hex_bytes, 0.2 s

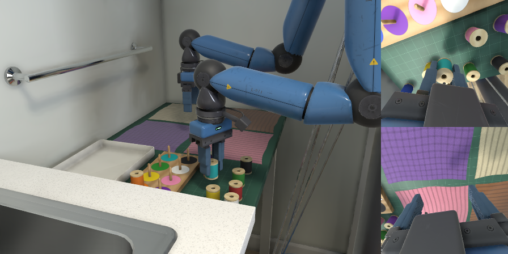R -5 324 1115, 0 100 0, 27 0 96, 94. L 41 365 705, 0 100 0, 78 0 63, 30. Base. Camera 437, -1 35 94, 100 3 0

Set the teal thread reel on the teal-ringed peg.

8008008008008008000008B18186EA800800800B61800800800
